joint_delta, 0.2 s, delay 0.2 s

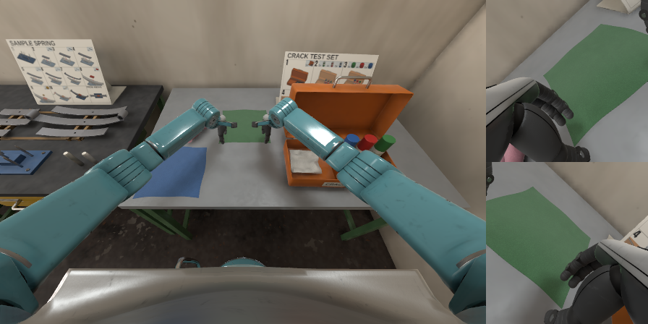R joints 60 11 -55 60 27 -63 42, 639 -99 882, -4 5 -100, 100 1 -4, 45, tips 15 16 124, 21 77 125, 4 77 125. L joints 60 10 -56 58 27 -62 43, 639 89 880, -5 -6 -100, -100 1 5, 45, tips 15 -17 125, 21 -77 125, 4 -77 125. Torso joints 352. Base. Head 0 54. Camera 126 0 1398, 58 0 -81, 0 -100 0

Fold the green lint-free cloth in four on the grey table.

R519450491353491570462501t500500500i500500500m500500500 L526435489333488571461501t500500500i500500500m500500500 B500500500
